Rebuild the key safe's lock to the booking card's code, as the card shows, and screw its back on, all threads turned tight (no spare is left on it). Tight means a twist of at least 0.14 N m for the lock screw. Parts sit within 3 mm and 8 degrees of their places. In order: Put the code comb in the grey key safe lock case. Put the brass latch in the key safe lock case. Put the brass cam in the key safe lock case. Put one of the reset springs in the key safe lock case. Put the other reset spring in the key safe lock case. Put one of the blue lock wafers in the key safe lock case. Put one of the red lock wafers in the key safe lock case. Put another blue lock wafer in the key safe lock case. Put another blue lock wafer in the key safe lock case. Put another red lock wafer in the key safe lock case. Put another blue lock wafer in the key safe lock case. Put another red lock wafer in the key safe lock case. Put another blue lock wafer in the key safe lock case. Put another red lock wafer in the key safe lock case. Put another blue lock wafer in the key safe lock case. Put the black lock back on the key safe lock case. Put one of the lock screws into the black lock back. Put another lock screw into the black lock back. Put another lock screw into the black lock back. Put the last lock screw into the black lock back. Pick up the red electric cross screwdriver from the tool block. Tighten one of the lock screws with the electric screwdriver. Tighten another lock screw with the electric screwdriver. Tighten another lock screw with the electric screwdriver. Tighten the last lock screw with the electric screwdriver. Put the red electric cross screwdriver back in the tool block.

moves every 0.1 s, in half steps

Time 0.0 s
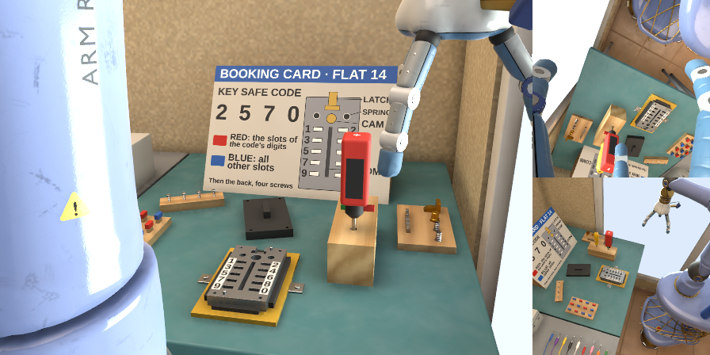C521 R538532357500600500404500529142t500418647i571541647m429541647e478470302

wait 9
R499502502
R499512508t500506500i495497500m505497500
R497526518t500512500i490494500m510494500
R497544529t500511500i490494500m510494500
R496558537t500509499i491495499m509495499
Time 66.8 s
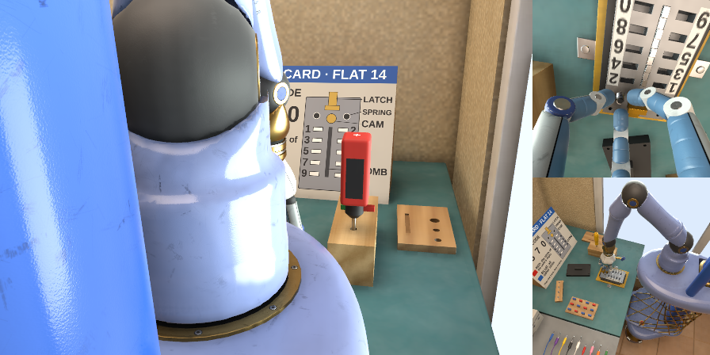C521 R496596426500600502417498555018t500483646i515508646m485508646e483457401

Rt500499501
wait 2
R500492500t500501500
R497484501
R488476508
R475470518500502500500
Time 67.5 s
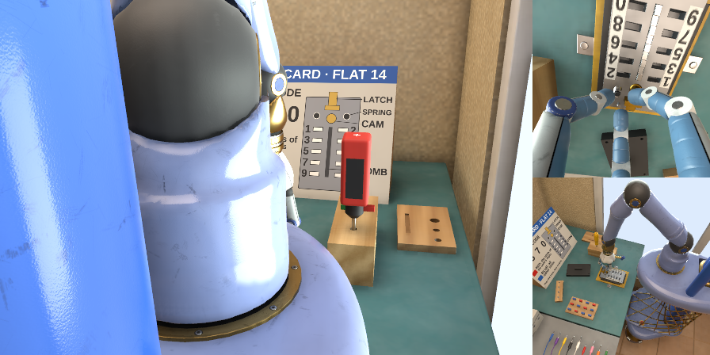C521 R495592427499600502417498555018t500483647i515509646m485508647e481455400

R452470532500504500500e432494486
R434476546500504500500
R419480556498506499500
R416484559498506499500
R411488561500506500500
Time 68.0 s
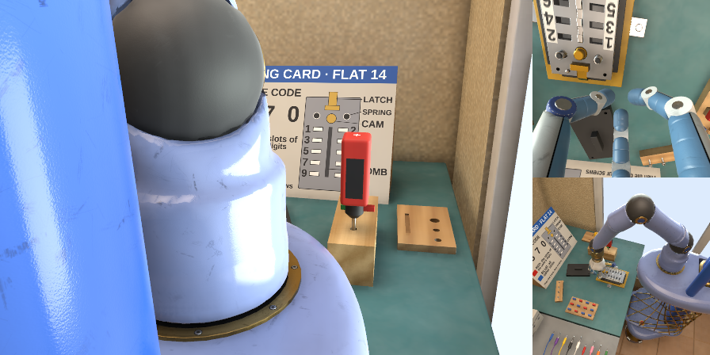C521 R476586441500600501419499559018t500483646i515509646m485508647e462456397

R411492561500506500500
R412494563500506500500e437536500
R412498563500506500500e441540502
R411500561500506500500e449544508
R411502561502506501500e457548511
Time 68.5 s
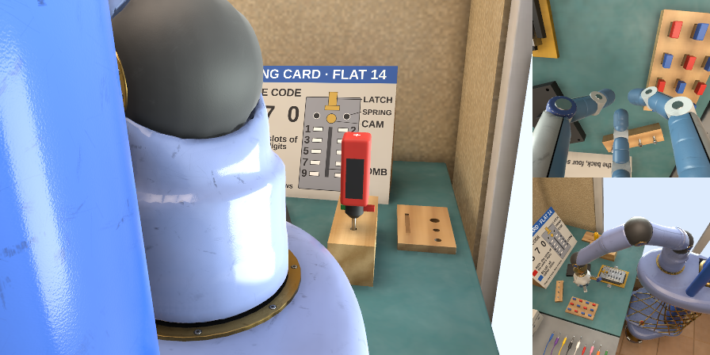C521 R452585457501600500423501564018t500483646i515509646m485508647e446466397

R411506561501506503500e462554513
R412510562501506503500
R415514560501506503500
R421518556502506501500
R441526543
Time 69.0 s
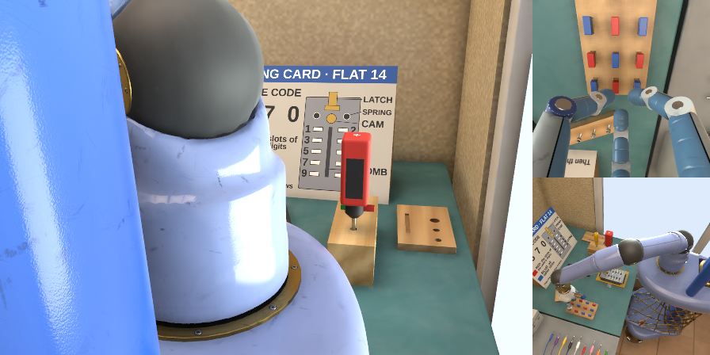C521 R432588471501600500426501568018t500483646i515509646m485508647e437483402

R463530528501502503500
R483528515
R495520507
R499510502
hold
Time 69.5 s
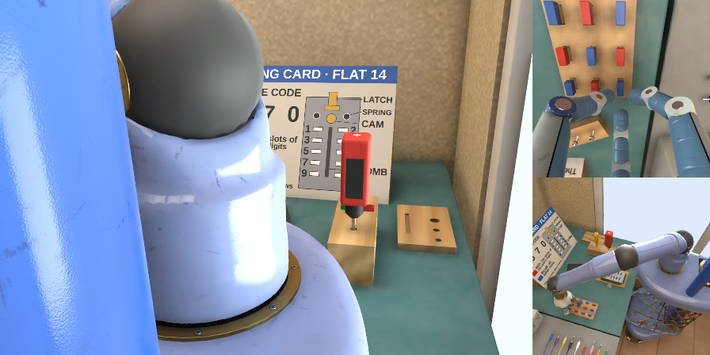C521 R426594475500600500427500568018t500483646i515509646m485508647e437491405

hold
hold
R502508501
R502518501
R502522501
R503520499
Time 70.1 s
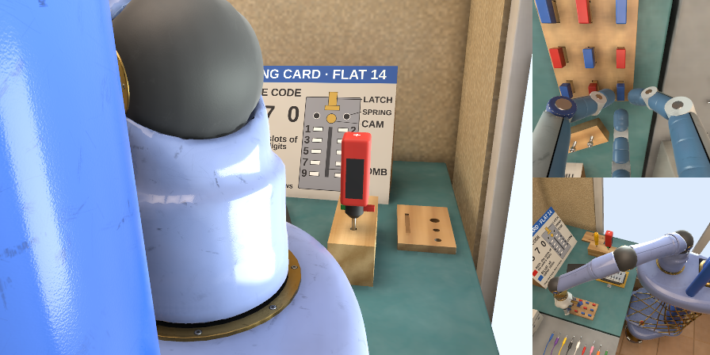C521 R426597475500600500427500568018t500483646i515509646m485508647e437493406

R501516498
R500510500
hold
hold
Rt500503500i498499500m503499500
Rt500505500i497498500m505498500
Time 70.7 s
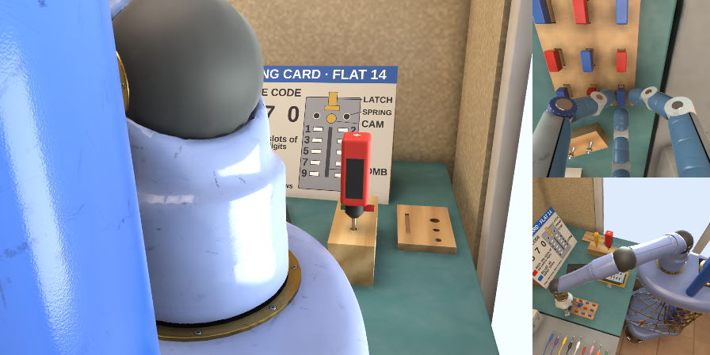C521 R427600475500600500427500568018t500484647i515509646m485508647e437495406

Ri497498500m505497500
Rt500505500i496498500m505497500
Rt500503500i496498500
Rt500503499i497498499m504498498
Rt500507496i491494494m509495494
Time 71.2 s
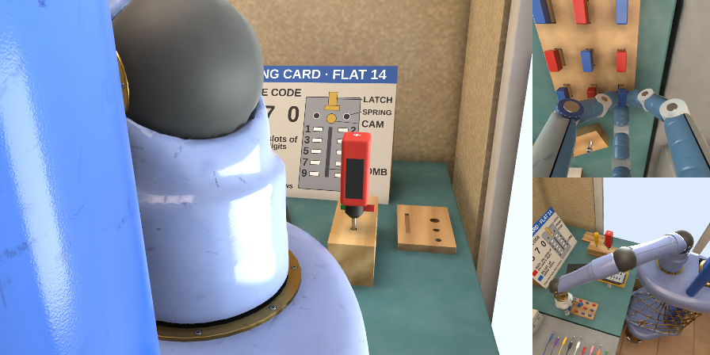C521 R427600475500600500427500568007t500489647i511508647m492505646e437495406

Rt500511493i486491490m513492490
Rt500509495i489492493m509495494
Rt500507496i492493494m506496496
hold
hold
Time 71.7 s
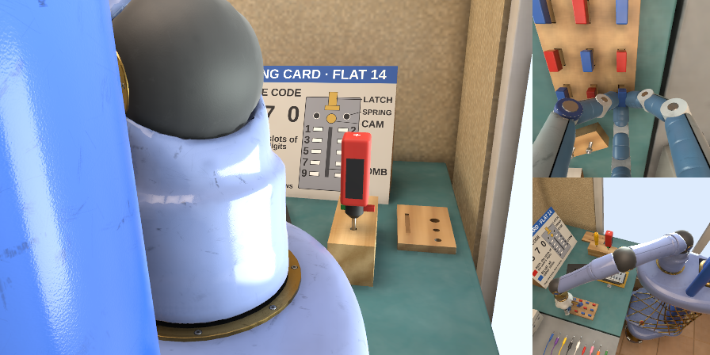C521 R427600475500600500427500568004t500489646i510507645m494504645e437495406

R500484500m506497497
R503470497500502500500
R513462488500510500500e493466484
R527462476498520499500
R544466460498534499500
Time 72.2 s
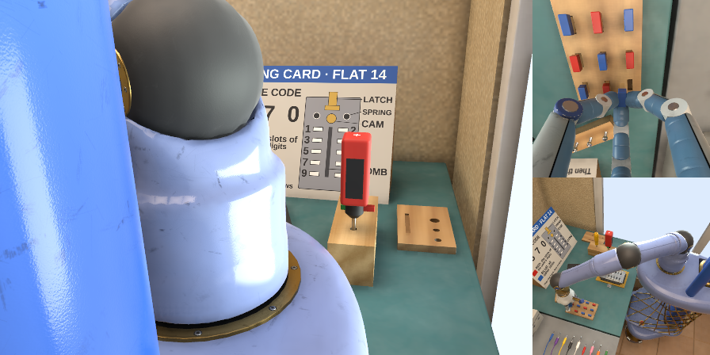C521 R430592472500600500434500575004t500489646i510507645m493504645e436488403

R562472448498544499500t500509495i490491494m508496495
R571478438497550501500t500510494i489490492m509495494
R573480437497554501500t500512493i487489491m511494493
R574484435498556499500t500511494m510494494e508452475
R576488436498556499500e507458477
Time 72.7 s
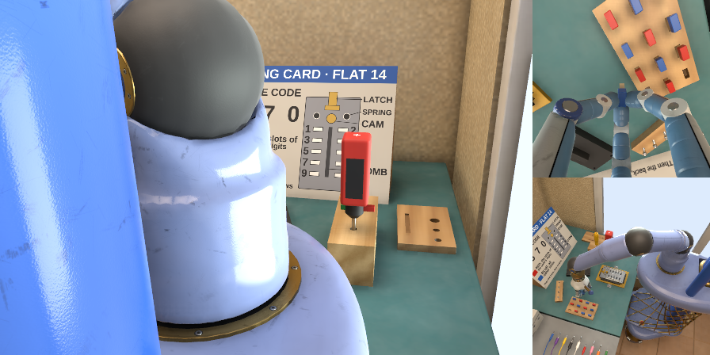C521 R447587457499600500471500596004t500490645i511506645m494504644e439471396

R576490436498556499500e514462482
R576492436497556501500e519464486
R576496434497556501500
R576498436498554499500
R576500436498554499500
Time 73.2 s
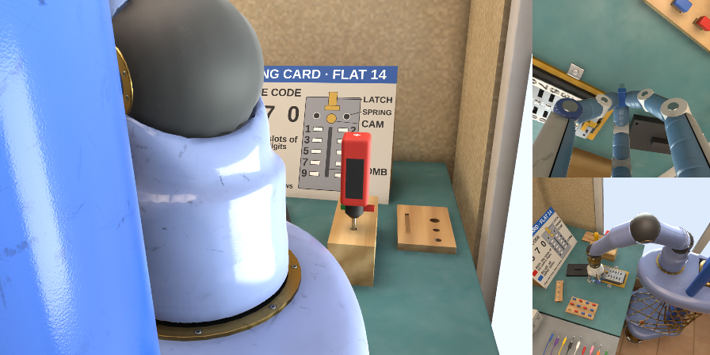C521 R469586439497600501526500597004t500490645i511506645m494504644e445461393

R574502435497554501500t500510495i489490493m507496496
R571506438497554501500t500508496i492491495m504498498e531486504
R566512443497550501500e529494509
R553520455500538500500
R536528469500526500500i491491494
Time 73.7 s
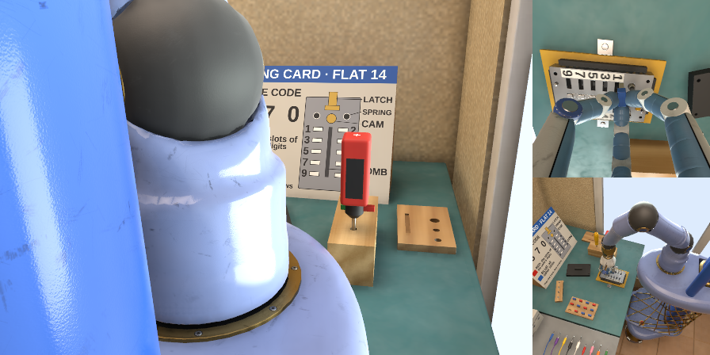C521 R484588425496600501562502579004t500490646i511506646m494504645e454457394

R519526484
R505520493498504499500
R501510498
R500504500
hold
hold
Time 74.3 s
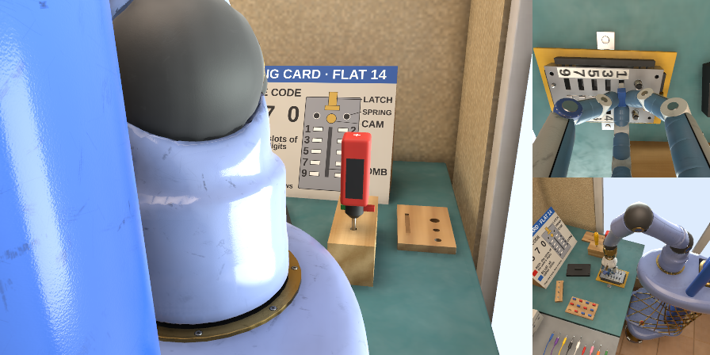C521 R486593423496600501566502575004t500490646i511506646m494504645e456460398

R498502499502504501500
R498506499504512500500
R499508497504514500500m503498498
R501508498502508501500
R501506498
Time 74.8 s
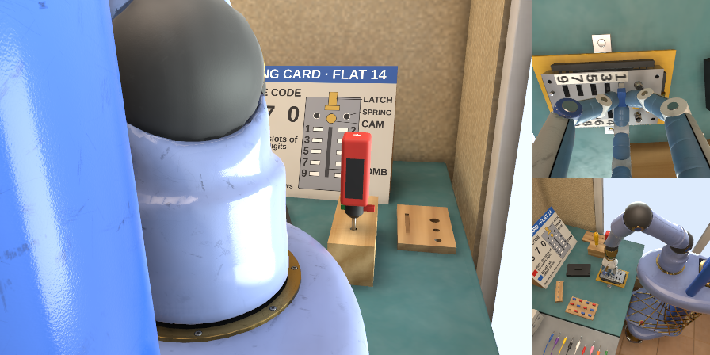C521 R486594423496600503572500570005t500490646i511506646m494504645e457460398

R503506499
R503504499
R502504501
R500504500t501509495i490491493
hold
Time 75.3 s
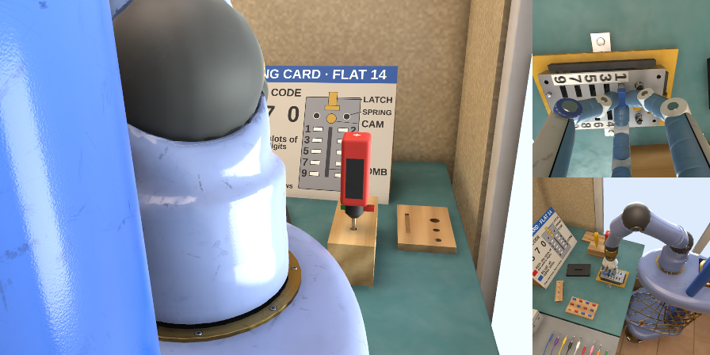C521 R487596423496600503572500570005t500490646i511506645m494504645e458461400

hold
Rt501508496i491492494m502498499
Rt500503499i496497498m501499500
Rt500499500i501500500m500501500
Rt500499500i501500500m499501500
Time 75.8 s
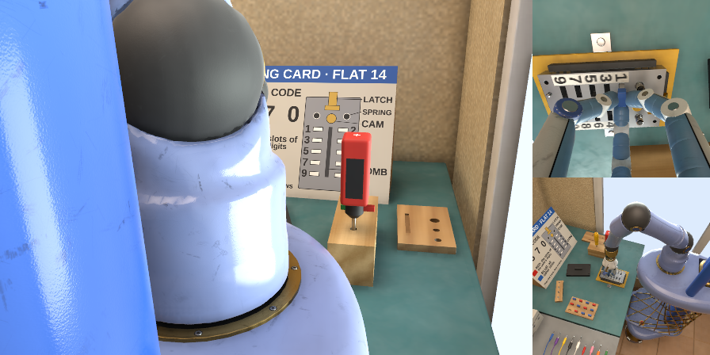C521 R487596423496600503572500570006t500489646i511507646m493504645e458461400

Rt500498500i502500500
Rt500498500i502501500m498501500
Rt500497500i503501500m497502500
hold
Rt500497500i501501500m495503501
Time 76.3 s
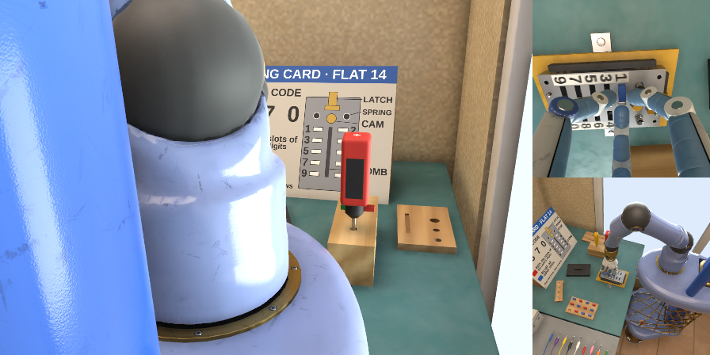C521 R487596423496600503572500570012t500485646i514508646m491506645e458461400

Rm495502501
Rt500498500
Ri500500501m497501501
hold
hold
R500490500t500501500i499499499m501499499
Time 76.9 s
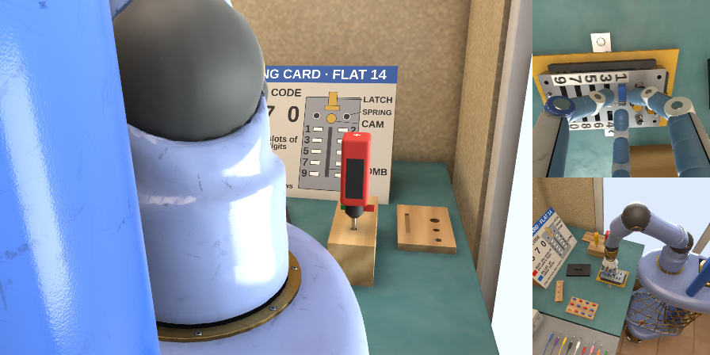C521 R487596423496600503572500570019t500482646i515509647m485509647e458461400

R497482501i500499500m501500500
R488474508500492500500i500499500
R476470516498482499500i500500501
R458472530498468499500e460494475
R440476542499456497500
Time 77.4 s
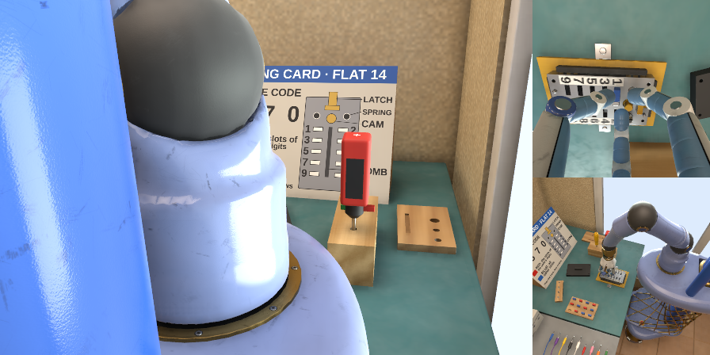C521 R483590425496600503565501576018t500483646i515508647m486509647e453458394

R428482551499446497500
R422486553500442500500m499500500
R422490553500442500500
R422494553501442498500e465522495
R420496554501442498500e466526499
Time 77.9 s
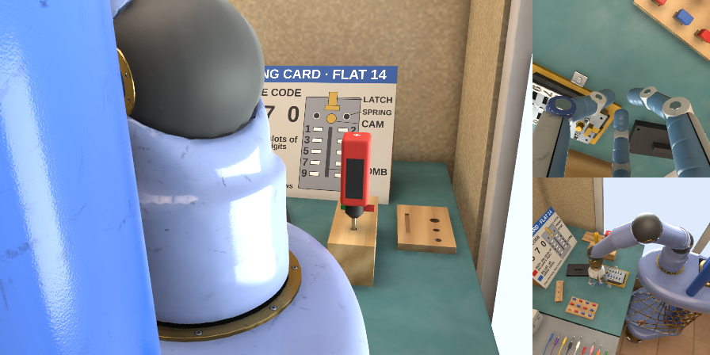C521 R462586440498600500516500599018t500483646i515508647m485509647e443461391

R420496554500442500500e471528503
R422498553500442500500
R422502553502442501500
R422506555503442499500
R422508553503442499500
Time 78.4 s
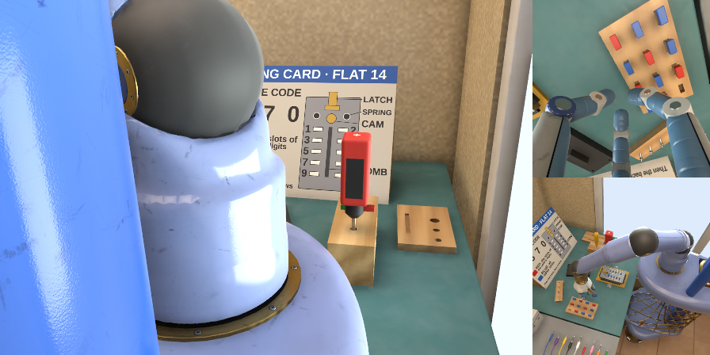C521 R441586454500600499463501593018t500483646i515508647m485509647e436470393

R423512551502444501500
R429516547502448501500
R446522536502460501500
R464528524502472501500e490542515
R481526514
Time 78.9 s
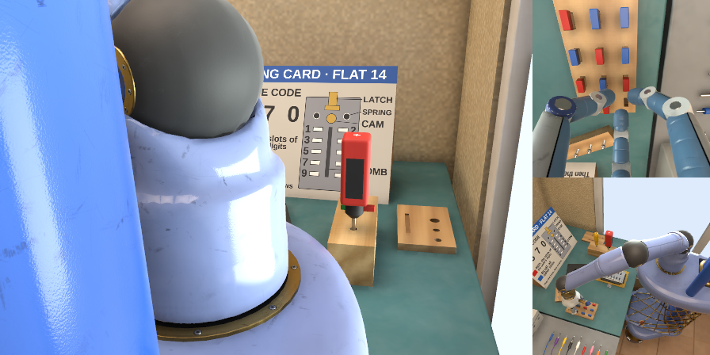C521 R425591465501600499429501570018t500483646i515508647m485509647e434482399

R494520504501496503500
R500512500
R502504501502500501500
R500500500
hold
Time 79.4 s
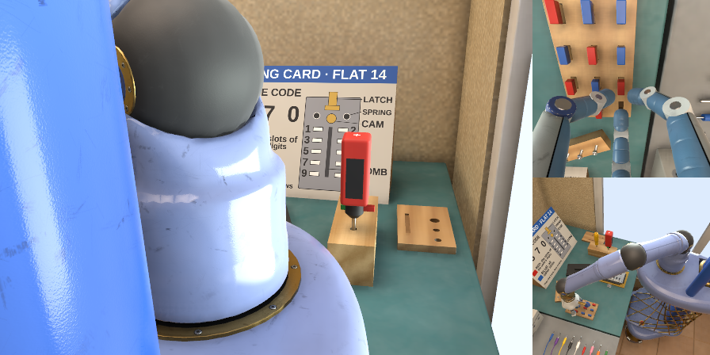C521 R424594465500600500427500568018t500483646i515508647m485509647e433484399

R500500500
R500508500
R500518500
R500524500500498500500
R502522501
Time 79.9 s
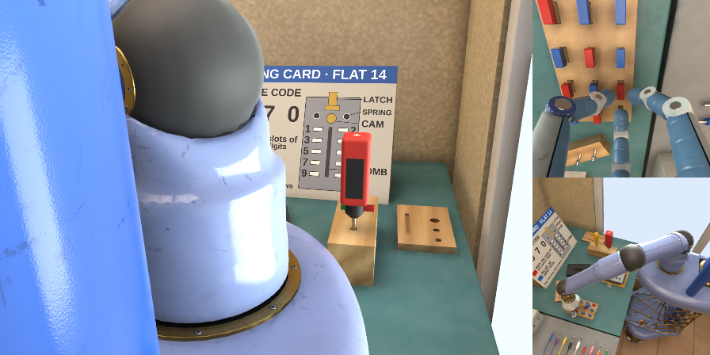C521 R424597465500600500427500568018t500483646i515508647m485509647e433486400

R500514500
R501508498
R501504498
hold
hold
Rt500504500i494497499m504498500
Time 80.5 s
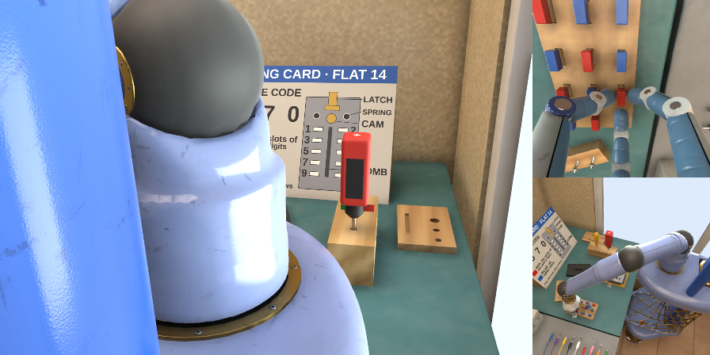C521 R424599465500600500427500568018t500483646i515508647m485509647e433488401

hold
Rt500504501m504497500
Rt500499500i499500500m504497500
Rt500504498i494496497m505497497
Rt500509495i488492493m511494493
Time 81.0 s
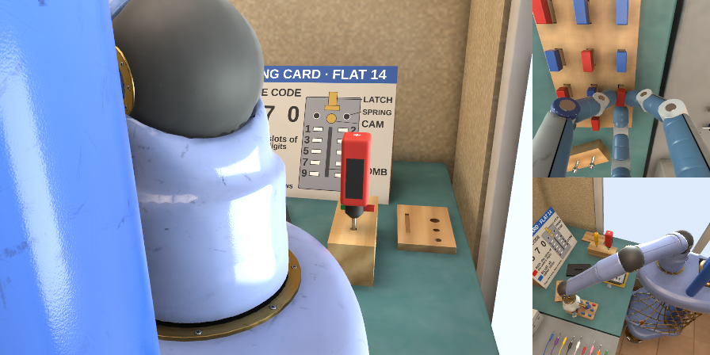C521 R424599465500600500427500568008t500486647i510507647m491505646e433488401

Rt500513493i484490489m514492490
Rt500510495i488492492m509495494
Rt500508496i492493494m505497497
hold
hold
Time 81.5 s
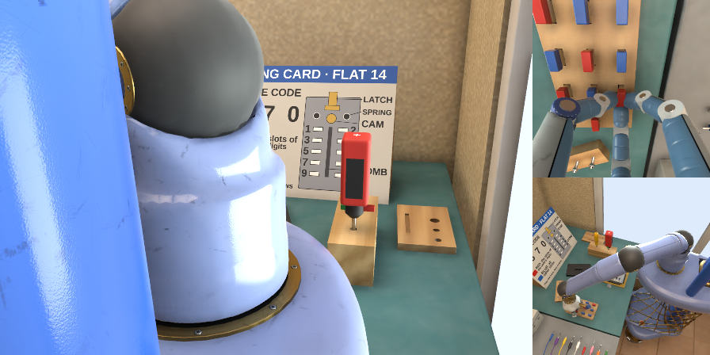C521 R424600465500600500427500568004t500488646i508506646m493504644e433488401

R500484500i492492495
R503470499500502500500
R514462493500506500500
R529464486500510500500i492491494
R552468474500518500500
